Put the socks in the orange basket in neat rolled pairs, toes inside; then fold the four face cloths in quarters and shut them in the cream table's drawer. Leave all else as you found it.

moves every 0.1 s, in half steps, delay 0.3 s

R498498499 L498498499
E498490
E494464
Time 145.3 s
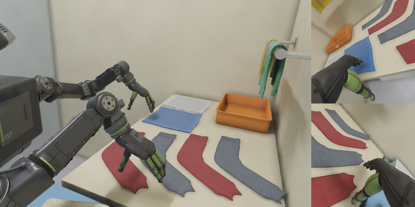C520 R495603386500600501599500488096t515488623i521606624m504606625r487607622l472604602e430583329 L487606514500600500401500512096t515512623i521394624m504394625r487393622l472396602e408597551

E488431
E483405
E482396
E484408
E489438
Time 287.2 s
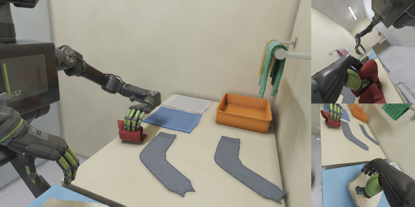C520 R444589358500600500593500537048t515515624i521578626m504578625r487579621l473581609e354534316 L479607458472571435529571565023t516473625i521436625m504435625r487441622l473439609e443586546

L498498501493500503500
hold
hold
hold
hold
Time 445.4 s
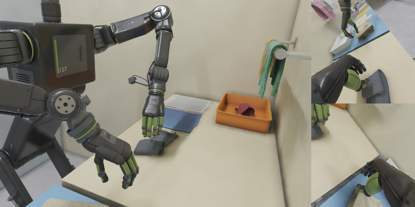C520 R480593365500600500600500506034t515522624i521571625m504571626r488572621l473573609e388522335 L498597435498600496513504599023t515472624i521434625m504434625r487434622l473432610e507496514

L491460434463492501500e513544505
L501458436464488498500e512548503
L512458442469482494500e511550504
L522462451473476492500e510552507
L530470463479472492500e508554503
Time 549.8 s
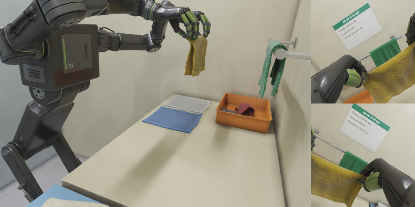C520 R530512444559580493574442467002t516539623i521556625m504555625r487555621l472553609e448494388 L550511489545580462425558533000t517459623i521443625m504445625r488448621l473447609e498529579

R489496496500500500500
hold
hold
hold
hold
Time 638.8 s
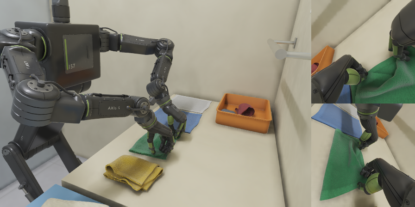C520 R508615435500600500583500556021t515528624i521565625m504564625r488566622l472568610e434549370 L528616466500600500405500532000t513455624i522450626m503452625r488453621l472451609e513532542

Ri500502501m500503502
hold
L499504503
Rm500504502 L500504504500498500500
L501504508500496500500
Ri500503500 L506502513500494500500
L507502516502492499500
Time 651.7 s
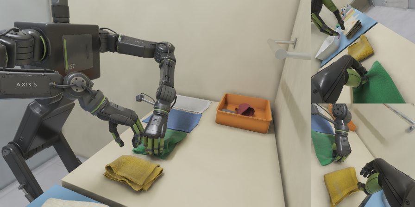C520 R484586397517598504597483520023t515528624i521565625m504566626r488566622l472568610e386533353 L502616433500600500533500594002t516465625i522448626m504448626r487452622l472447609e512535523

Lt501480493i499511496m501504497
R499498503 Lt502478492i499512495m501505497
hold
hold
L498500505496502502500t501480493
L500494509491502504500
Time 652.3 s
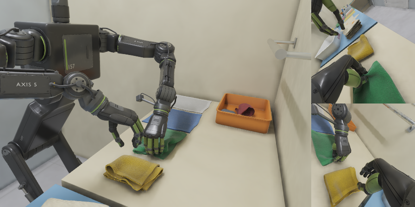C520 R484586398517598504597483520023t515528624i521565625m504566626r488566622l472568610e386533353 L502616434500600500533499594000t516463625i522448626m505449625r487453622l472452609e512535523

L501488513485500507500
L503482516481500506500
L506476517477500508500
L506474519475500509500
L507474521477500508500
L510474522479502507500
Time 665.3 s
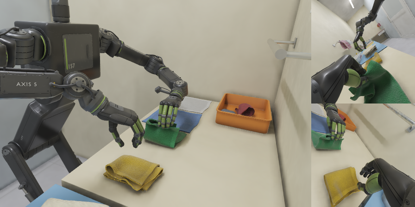C520 R484586398517598504597483520023t515528624i521565625m504566626r488566622l472568610e386533353 L513599457479581446531558575001t515465625i521450625m504450627r487453621l473451609e499558564

L517510538489502505500e476534504
L516510535491502504500e481528502
L515516533493500503500e482526499
L514522531495500502500e483526497
L511526530495500502500
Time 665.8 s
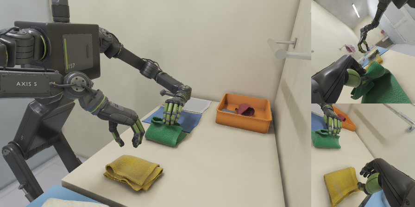C520 R484586398517599504597483520023t515528624i521565625m504566626r488566622l472568610e386533353 L518601467474574438528567568001t515465625i521450625m504450627r487453621l473451609e493566567

L510528528
L511528524498500501500
L509528520
L505526515e492518486
L503522512e490518487
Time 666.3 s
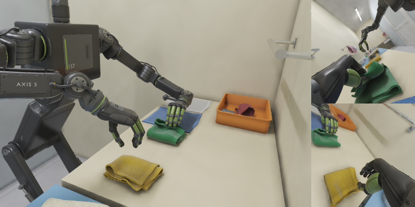C520 R484586398517599504597483520023t515528624i521565625m504566626r488566622l472568610e386533353 L521607474473571435527570566001t515465625i521450625m504450627r487453621l473451609e490570567

L501516506
L500508504
L499504503
hold
hold
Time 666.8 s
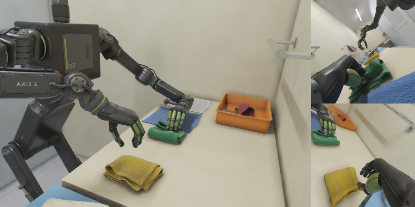C520 R484586398517598504597483520023t515528624i521565625m504566626r488566622l472568610e386533353 L522614477473571435527571565001t515465625i521450625m504449627r487453621l473451609e488574564

hold
L498496501t502480493i499508497m501507496r500499501l499498500
L497492499t501491497i500496501m500497498r500491501l500494500
L497490497t500504499i500487501m500487499r500486501l499485501
L497490497t500509499i500484500m500487500r500486500l500483500
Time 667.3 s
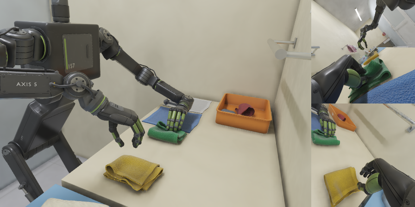C520 R484586398517599504597483520023t515528624i521565625m504566626r488566622l472568610e386533353 L522614477473571435527571566001t515465625i521450626m504449627r487452622l473451609e488574564

L497492499t500511500i499488498m501487499r501492499l500491500
L497492499t500506500i500492499m500494499r501493499l501493499
Li500497500r500495500
hold
Li500501500l500499500
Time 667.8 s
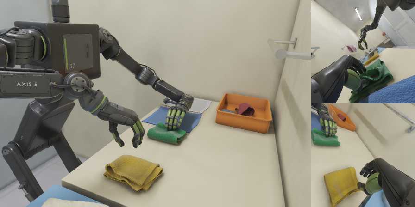C520 R484586398517599504597483520023t515528624i521565625m504566626r488566622l472568610e386533353 L522612477473571435527570566025t515473624i521434625m504433626r488436622l472434610e488574564

hold
L500496504
L502496510
L507498521
L510498528
L512496532
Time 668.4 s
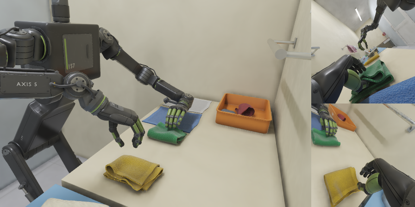C520 R484586398517599504597483520023t515528624i521565625m504566626r488566622l472568610e386533353 L522612477473571435527571566026t515474624i521433626m504432625r487432622l473430609e488574565

L512492532
L509484525
L506474517
L503464512
L501456508502500499500
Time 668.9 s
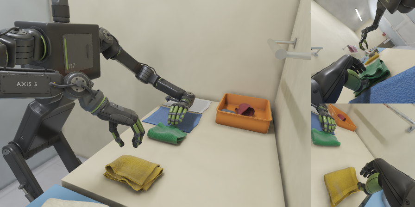C520 R484586398517599504597483520023t515528624i521565625m504566626r488566622l472568610e386533353 L525611484473571435527571566026t515474624i521433626m504432625r487432622l473430609e488572567

L498458505509494496500e502468534
L494464501520490495500
L493468499526486495500
L496470495528486494500
L494472496528486494500
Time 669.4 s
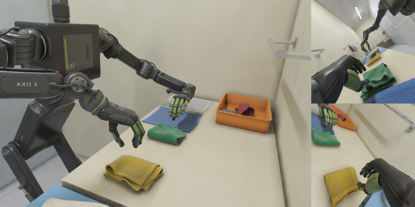C520 R484586398517599504597483520023t515528624i521565625m504566626r488566622l472568610e386533353 L526602487476574438526567570026t515474624i521433626m504432625r487432622l473430609e489567572

L494472496527484492500
L494476496527484492500
L494478496527484492500
L493480494528486494500
L493482494526486495500
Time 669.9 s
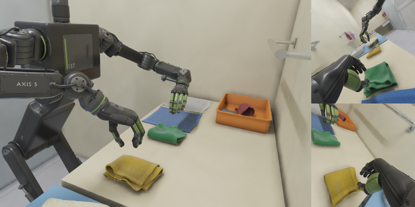C520 R484586398517599504597483520023t515528624i521565625m504566626r488566622l472568610e386533353 L526594486489591459517542589026t515474624i521433626m504432625r487432622l473430609e489554582

L495488494524486494500
L496492495519490494500
L496494495512494497500
L497496497506496499500
hold
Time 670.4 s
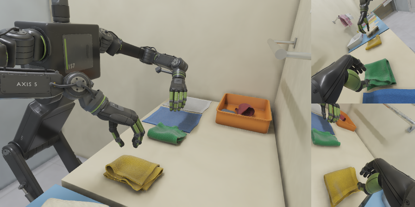C520 R484586398517599504597483520023t515528624i521565625m504566626r488566622l472568610e386533353 L525591485498598478508522597026t515474624i521433626m504432625r487432622l473430609e491548583

hold
L498498501500500500500
hold
B498503500
B492510500
L497496503 B483521501
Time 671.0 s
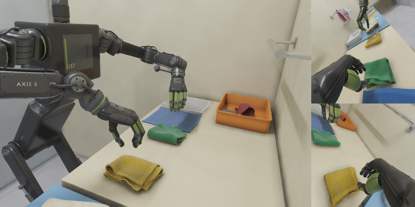C520 R484586398517599504597483520023t515528624i521565625m504566626r488566622l472568610e386533353 L525591485499598483506518598026t515474624i521433626m504432625r487432622l473430609e493547582

B474532501
B467541502
B463546502
B462547502
B463546502
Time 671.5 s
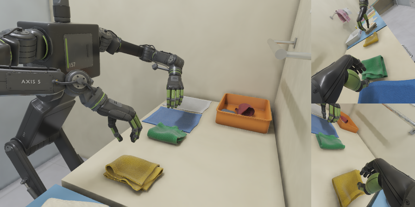C520 R480586413517598504596483520023t515528624i521565625m504566626r488566622l472568610e382533369 L521591501499598483506517598026t515474624i521433626m504432625r487432622l473430609e488547599

R501502493500500500500 B467542502
B472535501
B479526501
B488515500
hold
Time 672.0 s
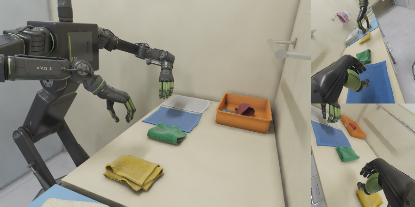C520 R473585444517599503596483521023t515528624i521565625m504566626r488566622l472568610e376533398 L513591532499598482505518598026t515474624i521433626m504432625r487432622l473430609e480547627

hold
hold
hold
hold
hold
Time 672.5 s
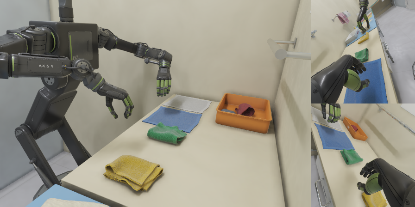C520 R472586447517599504596483521023t515528624i521565625m504566626r488566622l472568610e374533402 L512591534499598483505517598026t515474624i521433626m504432625r487432622l473430609e479547631

hold
hold
R499500498
hold
E500505
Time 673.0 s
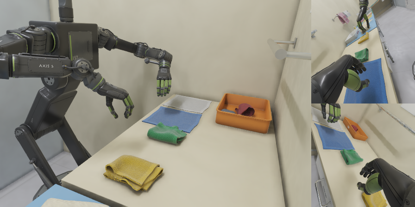C520 R472585448517598504596483521023t515528624i521565625m504566626r488566622l472568610e374533402 L512591536499598482505518598026t515474624i521433626m504432625r487432622l473430609e478547632

E500524
E500548
E500563
E500557
hold
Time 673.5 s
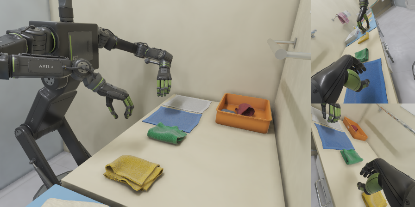C520 R472586448517598504596483521023t515528624i521565625m504566626r488566622l472568610e374533402 L512591535499598482505518598026t515474624i521433626m504432625r487432622l473430609e478547632

hold
hold
hold
hold
hold
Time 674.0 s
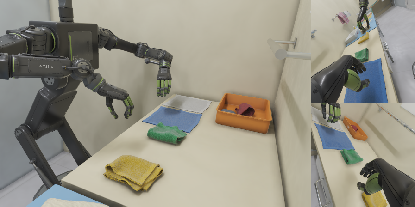C520 R472586448517598504596483521023t515528624i521565625m504566626r488566622l472568610e374533402 L512591535499598482505518598026t515474624i521433626m504432625r487432622l473430609e478547632

hold
R494498502t500493500i500507500m500507500r500507500l500507500
R490500507501502497500
R481506511503506492500t500495500
R471510515504508489500
R462514519505510487500
R458520523504512485500
R455524526505514482500
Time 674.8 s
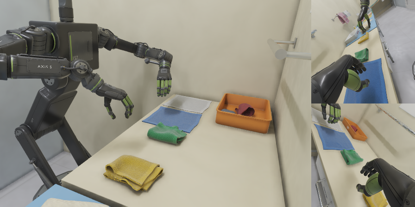C520 R469587449520598505596479518036t515522624i521572625m504572626r488573622l472575610e370534403 L512591535499598482505518598026t515474624i521433626m504432625r487432622l473430609e478547632

R456528528506514480500
R459530526506514480500
R463532525506514480500
R467532523506514480500
R468534522505514481500
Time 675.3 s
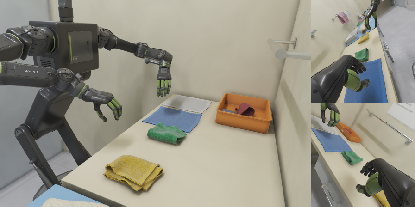C520 R459593456536593507593464505036t515521624i521572625m504573626r488573622l472575610e360537405 L512591535499598482505518598026t515474624i521433626m504432625r487432622l473430609e479547632

R473538523502512480500
R473542523501510478500
R473546523500510476500
R475550522499510477500
R479552522499510477500
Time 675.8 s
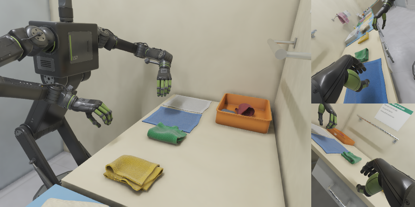C520 R452601461551586506586449492036t515521624i521572625m504573626r488573622l472575610e358544407 L512591535499598482505518598026t515474624i521433626m504432625r487432622l473430609e479547632

R481552521499510478500
R484554518499512478500e514566531
R487554516499512478500
R495554513498510481500
R500552509499508483500
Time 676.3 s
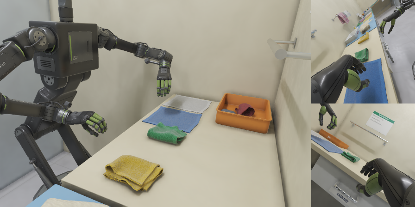C520 R446616467570572499571431483036t515521624i521572625m504573626r488573622l472575610e359564415 L512591535499598482505518598026t515474624i521433626m504432625r487432622l473430609e479547632

R506548504498506486500
R512544502499504487500
R513538501499504492500
R513528499499504494500
R510520498
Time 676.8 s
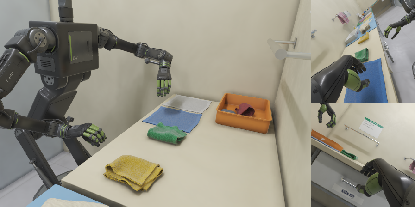C520 R446630469580559493557421478036t515521624i521572625m504573626r488573622l472575610e363579424 L512591536499598482505518598026t515474624i521433626m504432625r487432622l473430609e479547632

R506510498499502498500
R502504499
hold
hold
hold
